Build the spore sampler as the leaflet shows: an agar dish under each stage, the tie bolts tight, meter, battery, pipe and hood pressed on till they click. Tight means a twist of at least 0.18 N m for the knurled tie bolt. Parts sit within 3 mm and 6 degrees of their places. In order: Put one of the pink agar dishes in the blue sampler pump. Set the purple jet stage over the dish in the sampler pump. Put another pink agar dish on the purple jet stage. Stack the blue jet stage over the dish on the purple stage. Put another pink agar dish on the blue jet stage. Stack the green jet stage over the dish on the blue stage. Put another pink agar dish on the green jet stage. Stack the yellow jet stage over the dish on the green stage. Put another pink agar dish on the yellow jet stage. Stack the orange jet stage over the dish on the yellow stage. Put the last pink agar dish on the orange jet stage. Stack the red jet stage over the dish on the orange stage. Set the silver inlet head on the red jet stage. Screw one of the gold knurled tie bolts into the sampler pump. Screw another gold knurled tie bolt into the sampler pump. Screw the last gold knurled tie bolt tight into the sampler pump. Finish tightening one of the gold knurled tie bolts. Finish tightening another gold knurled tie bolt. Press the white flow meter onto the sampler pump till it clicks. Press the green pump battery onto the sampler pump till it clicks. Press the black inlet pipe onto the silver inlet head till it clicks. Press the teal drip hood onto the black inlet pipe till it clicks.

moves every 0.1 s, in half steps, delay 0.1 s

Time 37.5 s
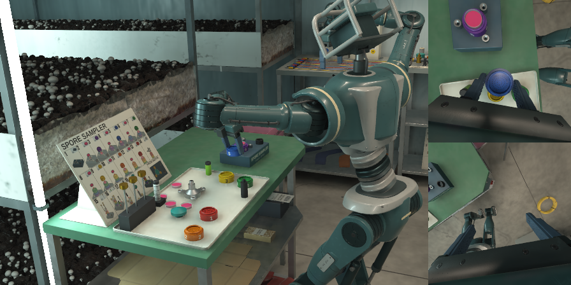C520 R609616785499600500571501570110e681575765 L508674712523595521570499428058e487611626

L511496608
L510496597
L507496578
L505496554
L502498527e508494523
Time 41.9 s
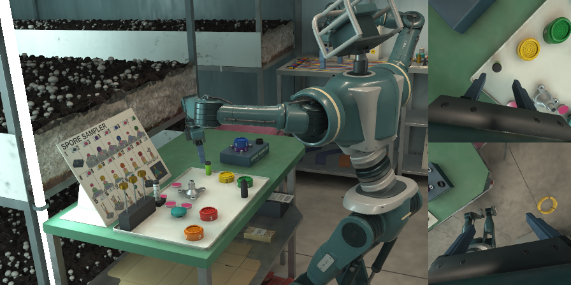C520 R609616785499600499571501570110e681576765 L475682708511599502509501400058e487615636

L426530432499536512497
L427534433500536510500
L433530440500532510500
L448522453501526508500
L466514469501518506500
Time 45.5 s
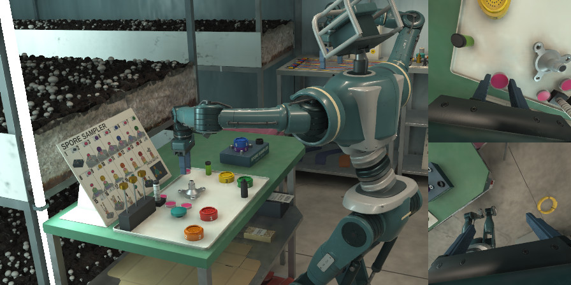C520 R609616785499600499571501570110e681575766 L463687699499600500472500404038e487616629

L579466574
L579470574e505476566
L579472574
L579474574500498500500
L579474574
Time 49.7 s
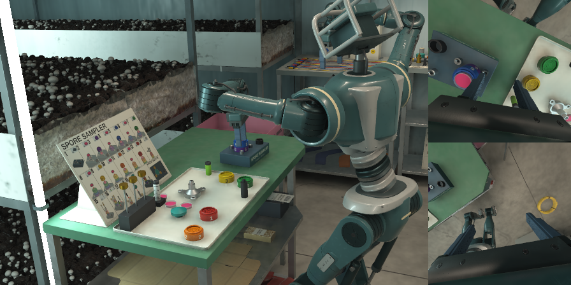C520 R609616785499600499571501570110e681575765 L514673722507600498470500405063e490607654

L499542394496506492500
L501544396496506492504
L501542398496506492500
L501538406496506492500
L501530426498504493500
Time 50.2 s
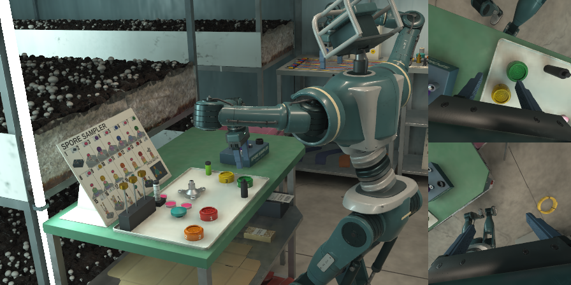C520 R609616785499600499571501570110e681575766 L514684694513599495465500406071e487614628

L500520450498504496500
L499510474
L499504492498500499503
L500500500
hold
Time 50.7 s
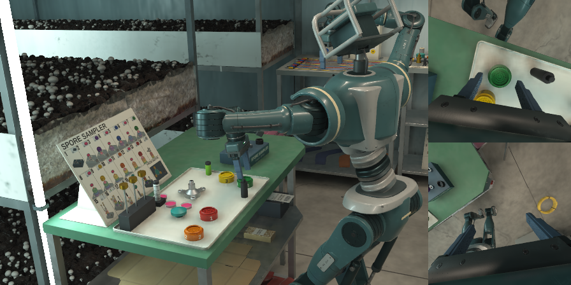C520 R609616785499600499571501570110e681575766 L514688685516598494463500407074e488617617

hold
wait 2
L501516498499500502497
L505532496
L505540496500500500497e498506509
L501534498
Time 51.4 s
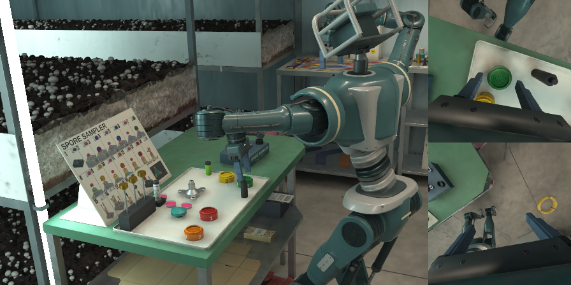C520 R609616785499600499571501570110e681575766 L515691685516599493463499407071e488618617

L498520499500500500497
hold
L500500500
L500500500500500500497
hold
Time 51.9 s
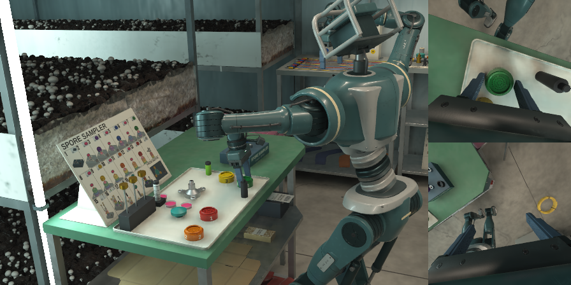C520 R609616785499600499571501570110e681575765 L515696684516598493463500407065e488619618

L500500500500500500497
hold
L500500500500500500497
hold
L500500500500500500497
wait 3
L499482504500500500497
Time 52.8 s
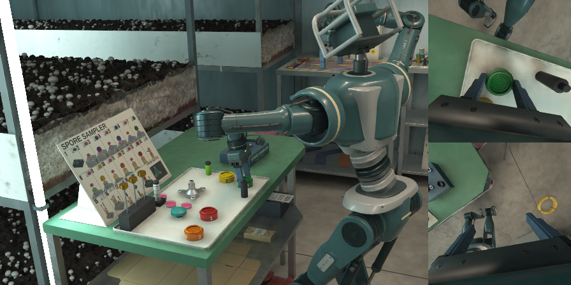C520 R609616785499600499571501570110e681575765 L515696684516598493463500407057e488619618

L500466513
L498454539
L495452564500498500500
L495452584
L495456591
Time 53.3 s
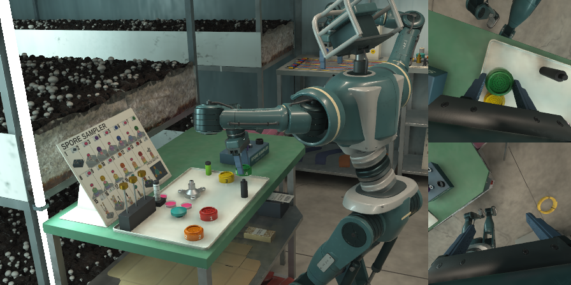C520 R609616785499600499571501570110e681575765 L514686694516599493464499407057e487616624

L496458592
L495458594
L495458594500498500500e513474582
L495458594
L495462594
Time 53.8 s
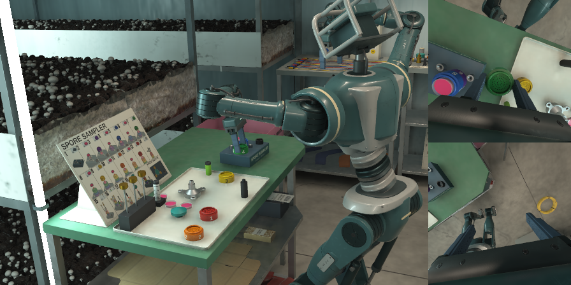C520 R609616785499600500571501570110e681575765 L513675719516598493465499406057e488610647

L494468595
L493480592502498501500
L495488586
L495494566
L496496545
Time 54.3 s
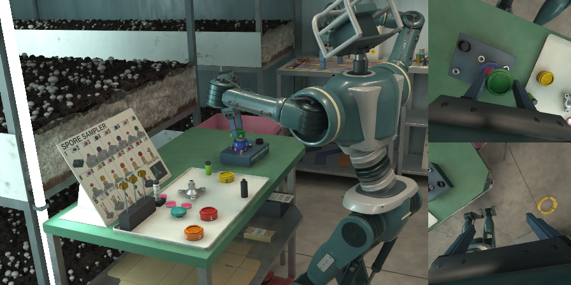C520 R609616785499600500571501570110e681575765 L512669743516599493465499406057e496609669

L498498523
hold
hold
hold
hold
L509510494
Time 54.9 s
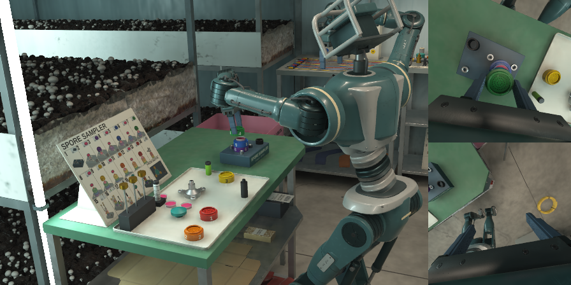C520 R609616785499600499571501570110e681575765 L512668747516599494466499406057e499609675

L519522492
L516528492
L510526497
L503522500
L502518501
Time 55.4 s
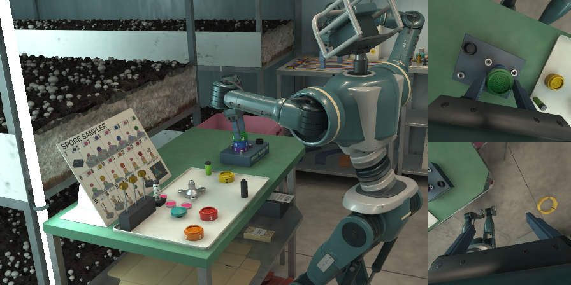C520 R609616785499600499571501570110e681575766 L515674746516599494466499406057e498611674

L500510500
hold
hold
L500504500
L500500500501500498509
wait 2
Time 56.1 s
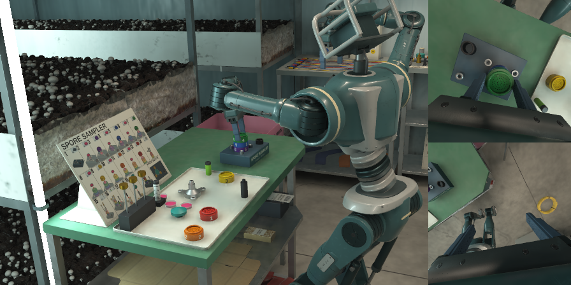C520 R609616785499600499571501570110e681575766 L515675746516599494466500406063e498612674

hold
hold
hold
L500480500
L498460496500498500500
L484458471502492501500
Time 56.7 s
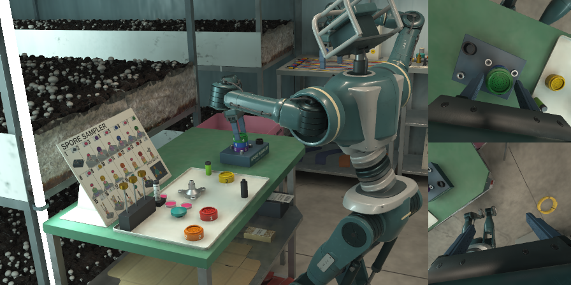C520 R609616785499600499571501570110e681575765 L515672746516599494466500406066e498612674

L470472440500486503497e470476433
L456488415500480503500e464476408
L452500404500478503500e465488399
L451510401499476504500
L452514404499476504500
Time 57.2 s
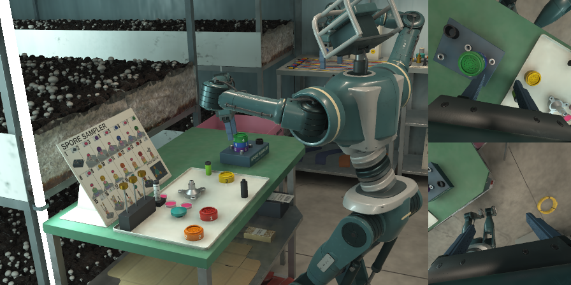C520 R609616785499600499571501570110e681575766 L505668727514599498481501402063e491606656

L452518404499476504500
L450518403499476504497
L450518400498476506500
L450518400496476505500e506512402
L450520400498476503500e513512402
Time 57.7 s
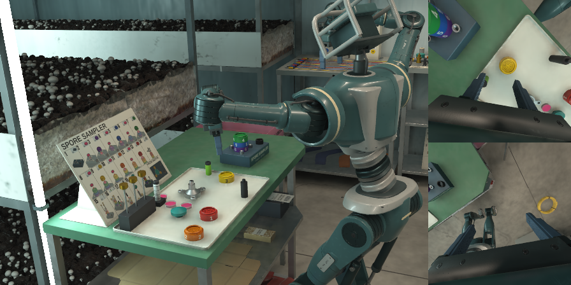C520 R609616785499600499571501570110e681575765 L492672701510600500503500400060e487610628

L451520401499476504497
L451518401498476506500
L450518400498476506500
L450518400499476504500
L451520401498476503500
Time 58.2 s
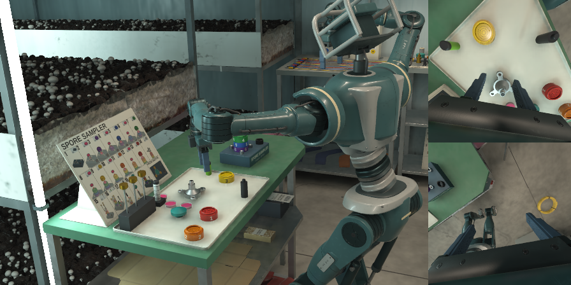C520 R609616785499600499571501570110e681575766 L479677675505600501525500403057e493615603

L453520405496474505500
L455524409498474506497
L458536416499480504500
L462550427498486503500
L474552451499490502500
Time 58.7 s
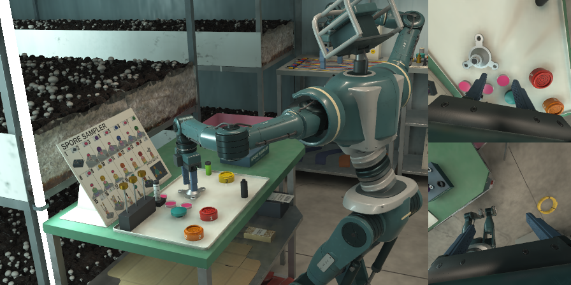C520 R609616785499600499571501570110e681575766 L467685651501600501545500411054e503622586

L488542476
L497524490499498502500
hold
hold
hold
hold
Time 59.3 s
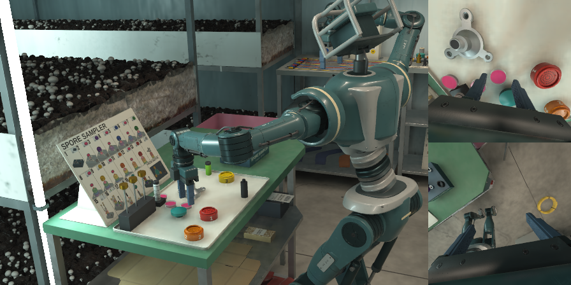C520 R609616785499600499571501570110e681575765 L464692646500600500548500412054e505623584

L498510503500500500497
L496520505
L498524503
L499522502500502500497
L499514502
hold
